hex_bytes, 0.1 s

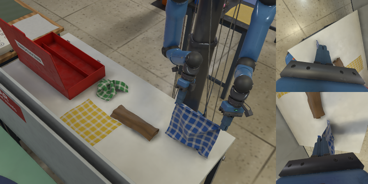R 233 1064 965, -22 92 -32, 63 39 68, 3. L 417 1054 800, -21 92 -32, -95 -27 -14, 2. Base. Camera 1305, 2 72 69, 100 -3 0

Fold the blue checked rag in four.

80688382B7BE7FE803F027AA79583982F7CE81FFFF800800800
